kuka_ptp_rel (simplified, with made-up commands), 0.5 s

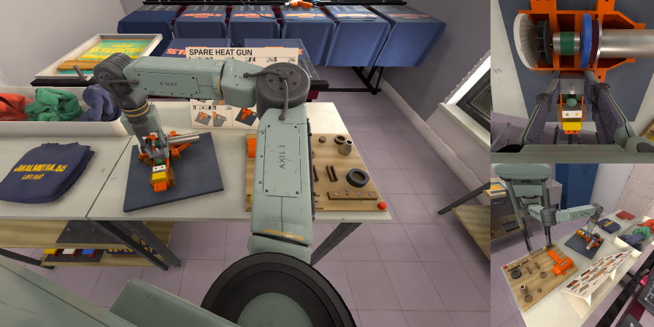R joints -7 107 -90 94 -73 89 65, 533 435 90, 0 -1 -100, 58 -82 1, 36. Torso joints 610. Base. Head 20 50. Camera 228 26 535, 60 22 -77, 34 -94 0

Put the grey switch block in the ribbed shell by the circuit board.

PTP_REL {A1 -0.01, A2 -0.44, A3 -0.52, A4 0.26, A5 -0.47, A6 -0.54, A7 0.13}
GRIP(32.3)
